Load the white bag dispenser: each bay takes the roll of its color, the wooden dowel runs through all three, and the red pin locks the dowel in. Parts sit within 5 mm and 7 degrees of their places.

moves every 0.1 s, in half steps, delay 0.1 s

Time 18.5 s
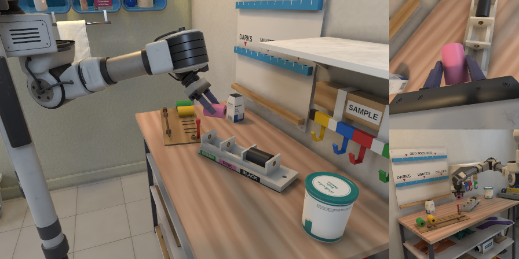C524 R520587485562572470456501410049e495523418

R551510399500534500500e482468451
R549512401498532499500
R546522406500530500500
R541530417500526500500
R527534442500520500500
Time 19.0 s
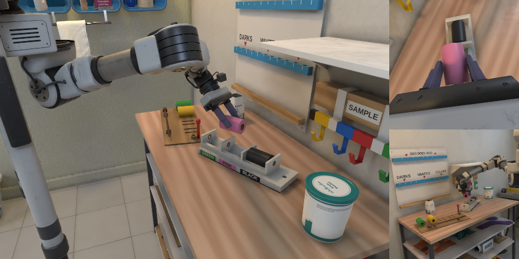C524 R532591460551573454432501426049e491519404

R516532467
R506520489500504500500
R501508496
hold
hold
R499512504
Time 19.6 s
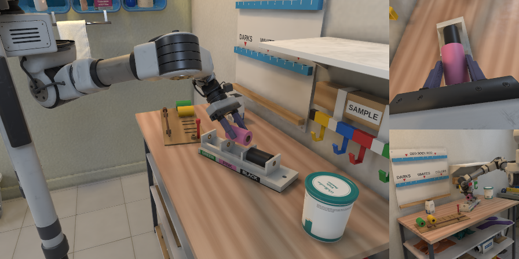C524 R535596453548573450427501431049e491523400

R499528504498500499500
R499542504
R500548500
R500540500
R500532500
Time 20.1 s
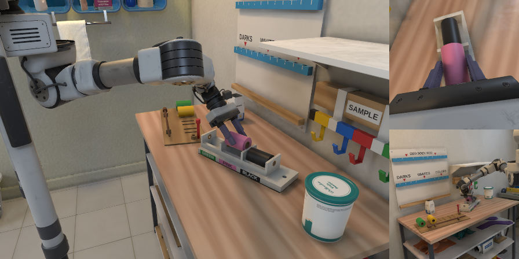C524 R535603454548572450427500432049e492527402

R499522502
R500518500
hold
hold
hold
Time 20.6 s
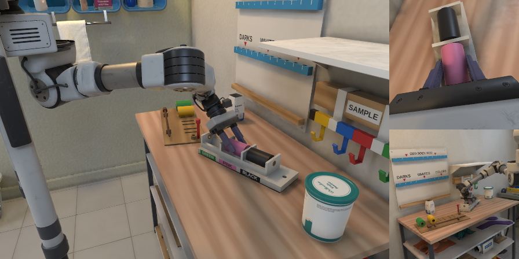C524 R535609454548572450427500431049e493530403

R500500500500500500515
hold
hold
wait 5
R495482509500498500500
R489462519500496500500
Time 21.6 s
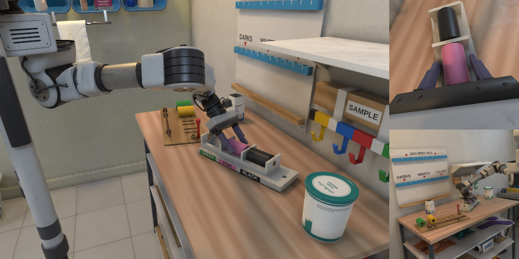C524 R535609454548572450427500431064e493530403

R479446541500492500500
R468444561500488500500
R460450581500484500500
R457460591498482499503
R455472594498480499500
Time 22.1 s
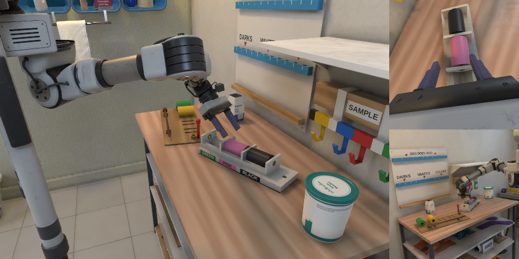C524 R529597466552572454433500426064e494524409

R454478598500480500500
R453484600500478500500e501478581
R455486603501478498503e493466589
R454490605501478498500e492474588
R451492606500476500500e493494585
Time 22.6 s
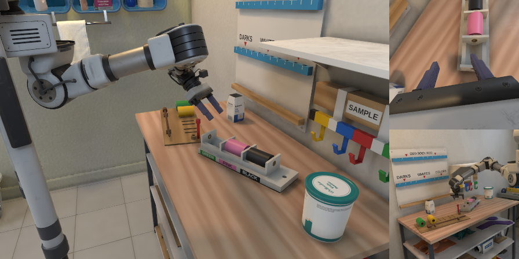C524 R517592491560571464448500414068e494520429

R451496608500476500500e493508585
R451498608500476500500
R451498608500476500503
R451500608501476498500
R450500610501476498500
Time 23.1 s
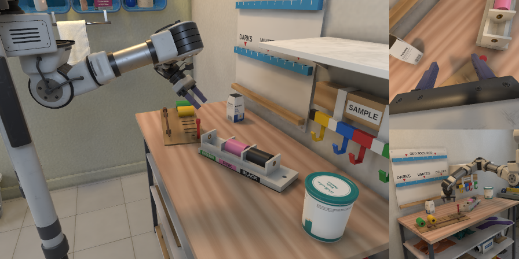C524 R505591518566571477467500406071e492520451

R451502608500474500500
R451504608500474500500
R453506606501476498500
R454506605501476498503
R454508605501476498500
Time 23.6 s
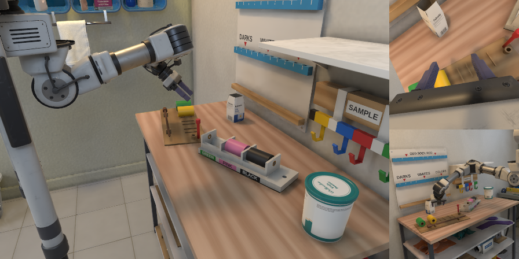C524 R493591546570571491487500401071e484524472

R453512602500476500500
R455516601500478500504
R461524597503478499500
R466530588503480499500
R478534562501486498500
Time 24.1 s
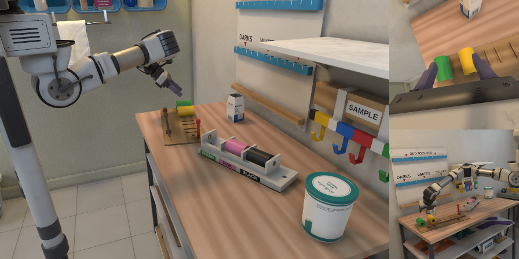C524 R481595572571570505507500400075e472529489

R492532535500492500500
R500522513
R501508503502498501500
hold
hold
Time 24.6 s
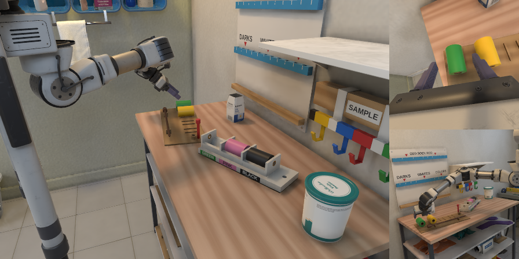C524 R479601580571570510514500401075e468534495

R512516502
R522534504500500500495
R528548504
R524550504500500500492
R520546503
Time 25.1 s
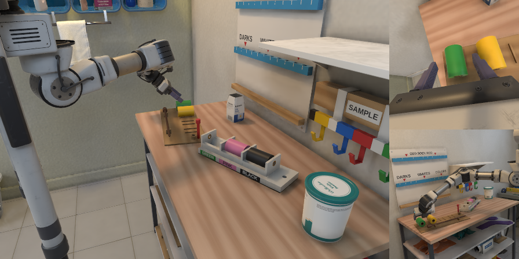C524 R482607581571570511514501401073e468538495

R516538504
R510520502
hold
hold
R500500500500500500476
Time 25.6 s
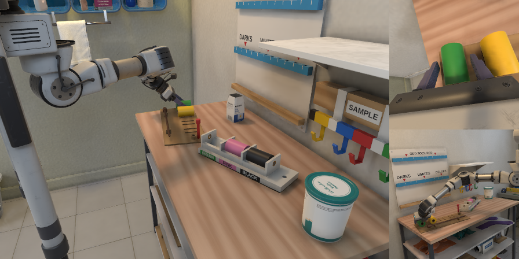C524 R486614582571570510514501401067e468542495

hold
hold
hold
hold
hold
hold
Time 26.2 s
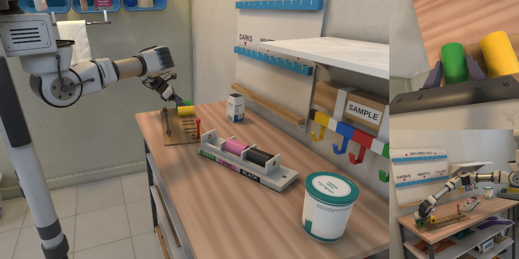C524 R486615582571570510514501401049e468542495

hold
R500480500
R500458500
R501432498
R503418492500502500500
R507410479500506500500
R512414462500510500500
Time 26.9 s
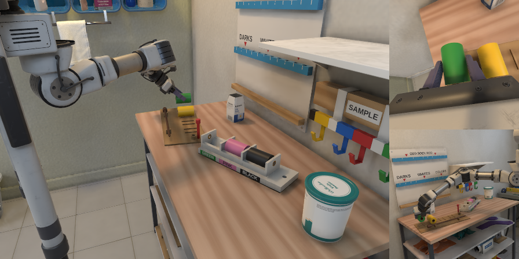C524 R486603581571570510514501401049e469536493

R522432438500516500500
R530450417500522500500
R534474400498526499500e537466443
R534488393500526500500
R535500389499528502500
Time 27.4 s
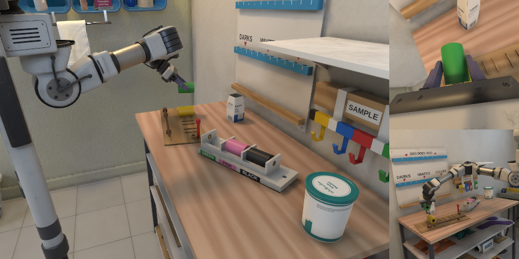C524 R491587564572570500500501400049e477525482

R536502388499528502500
R536502388498528499500
R536502388498528499500
R535502389500528500500
R535502389500528500500
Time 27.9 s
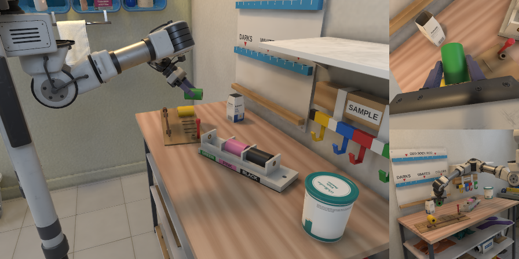C524 R500587536570570484477501403049e487521465

R534500389500528500500
R534500389500528500500
R533500391500528500500
R533500391498528499500
R533500391497528501500
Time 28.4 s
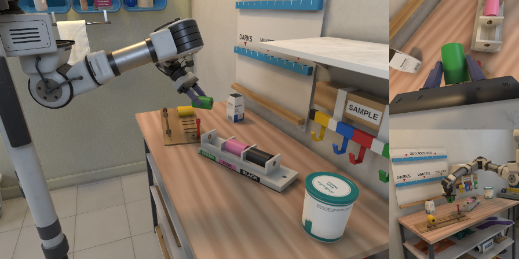C524 R508587508564570468454501411049e492518445

R533500391499528502500
R533500391500528500500
R532504394498528499500
R527522408498524499500
R520540426500518500500
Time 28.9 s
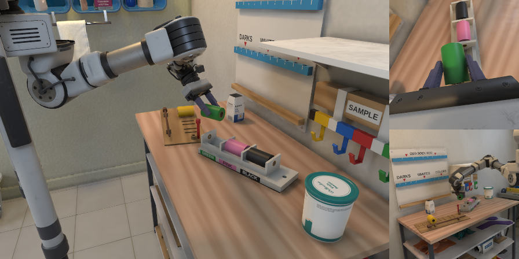C524 R517587481554570453434500425049e493516425

R512546455500510500500
R506538479
R501522496500502500500
R500508500
hold
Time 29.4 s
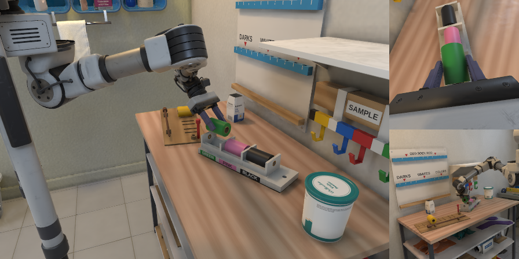C524 R520596470549570448427500431049e494521418

hold
R499520502
R499540502
R499554502
R499550502
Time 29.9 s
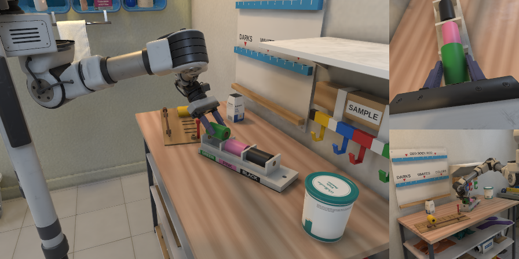C524 R520602470549570448427500431049e495523419

R498540499
R500526500
R500514500
hold
hold
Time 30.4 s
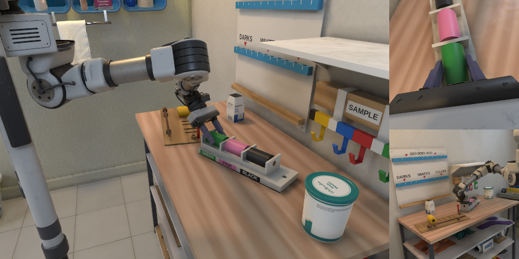C524 R519609470549570448427500432049e496529421

hold
hold
R500500500500500500515
hold
hold
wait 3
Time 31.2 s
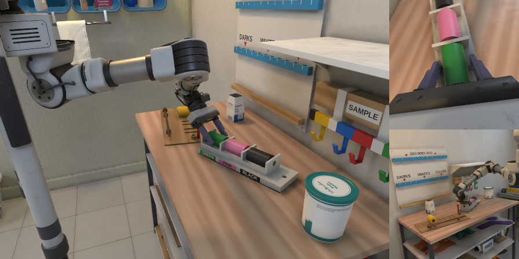C524 R519609470549570448427500432064e496529421

R496480505500496500500
R491460512500492500500
R483446524502482501497
R475446534501472503500
R473452539501464503500
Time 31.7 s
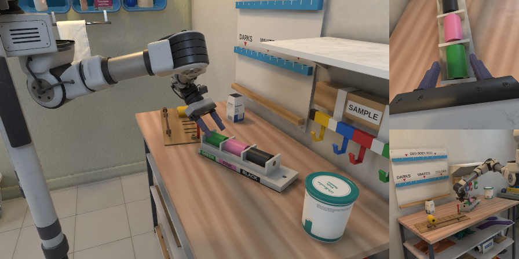C524 R517601474553570453434501425064e495524421

R475462540499462502500
R476474538501462503496
R476480538501460503495
R476484536501460503500
R474486537499460502500
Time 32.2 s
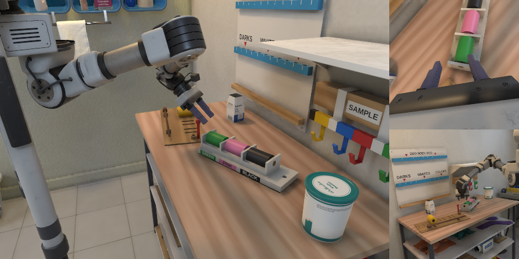C524 R511593483565572474463500407056e493516420

R474492537499462502500
R476492538501460503497e497502484
R474494535501460503500e499508478
R474494535501460503500e502518477
R474496537499462502500e504516482
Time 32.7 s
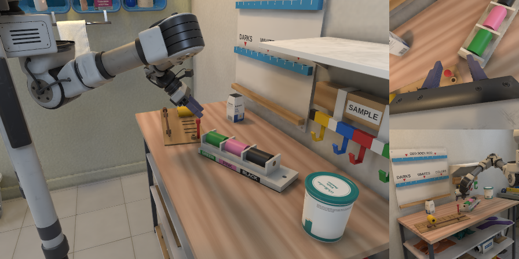C524 R504591493569573498497500400053e492514417

R474498537499462502496e502508484
R473498535499460502500e497496484
R473498535499460502500e495492483
R473498535501460504500
R473500535501460504497
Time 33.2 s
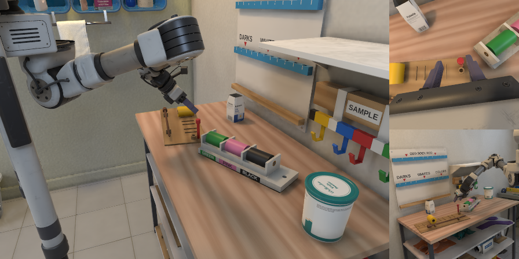C524 R497590502564574521531499405049e492515413

R473500535499460502500
R471502534499462502500e502514482
R471502534499462502500e504520484
R471502534499460502496e501512485
R469502533499460502500
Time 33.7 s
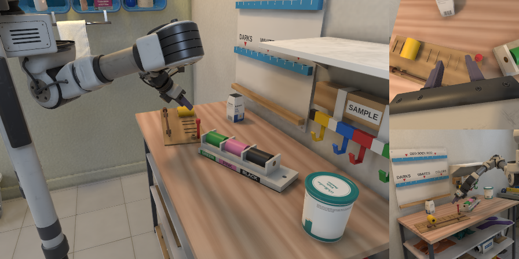C524 R490590511552575541561500421042e492518409

R470504532499460502500
R470504532499460502500
R471506532497460501497
R470506532497462501500
R470508532499462502500e498492510
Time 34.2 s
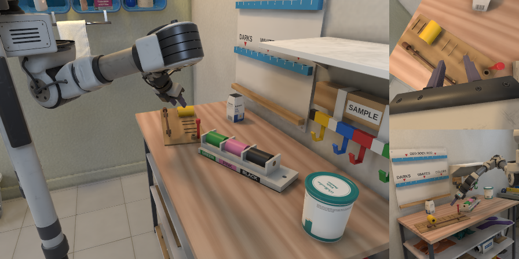C524 R483591519535576555585499447039e491518407

R470508532499460502500e498490510
R468510531497460501496e504506512
R468512531497460501500
R468514531497460501500
R470518532497460501500e508510524
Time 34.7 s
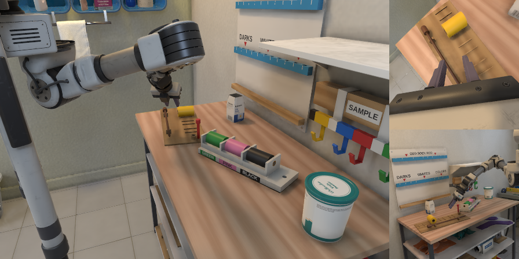C524 R475594527513577562598500479035e492518410

R468522531497460501497e512526526
R470532530499464502500
R473538528500466500500
R479542522500476500500
R487536512498486499500
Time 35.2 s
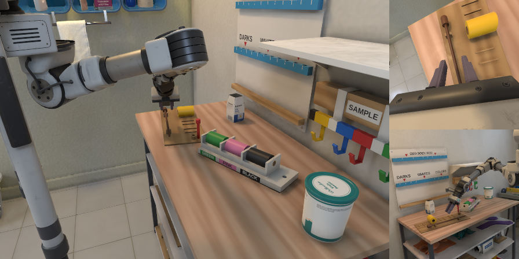C524 R467601535493578562599500511032e494522418

R496524505
R499508502
hold
hold
R500514506
R500528513502500501495
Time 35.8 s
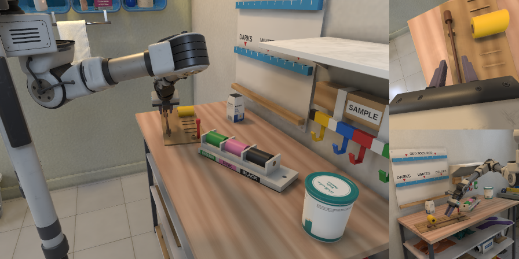C524 R466605536491579561599500515032e495525421

R498540518
R498540518500500500492
R498536516
R498528512
R498516506
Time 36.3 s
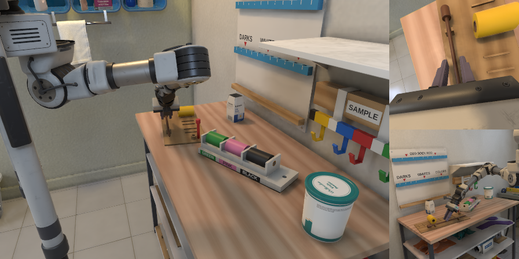C524 R466613541491578561599500515024e497533426

hold
hold
R500500500500500500476
hold
hold
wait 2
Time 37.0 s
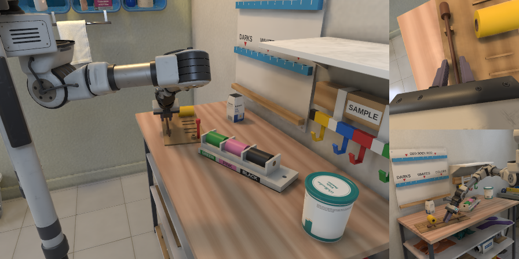C524 R466615541491578561599500515022e497535427

hold
hold
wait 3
R501480498e497476497
R503456497500502500500e495460490
R515436488500510500500e492448474
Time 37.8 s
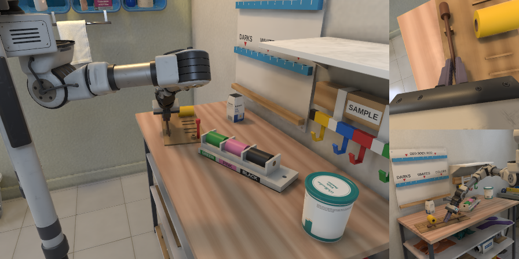C524 R466614541491578561599500515008e497534427

R526430475500520500500e491452461
R540438461500530500500e489462447
R547448451500536500500e487470436
R553462447500540500500
R554470445500540500500
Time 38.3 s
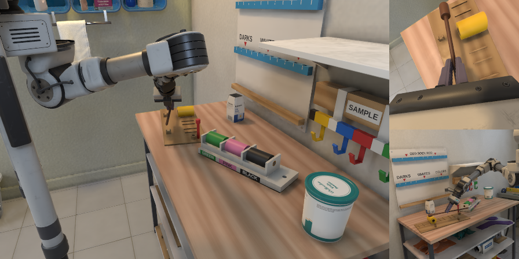C524 R473599534503578562600500496008e495523416

R553476447500540500500
R554480445500540500500
R552486444500540500500e485490452
R553488442500540500500
R553490442500540500500
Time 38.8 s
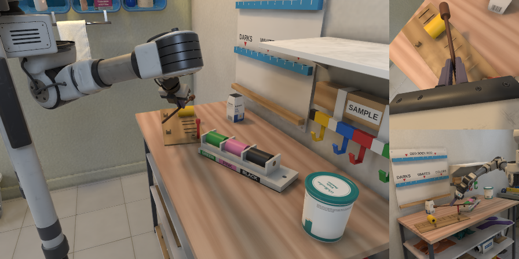C524 R487593519524578557592501461008e491521402

R553492442498542499500
R553494442498542499500
R551494442501540498500e485492471
R551496442501540498500
R551496442500540500500
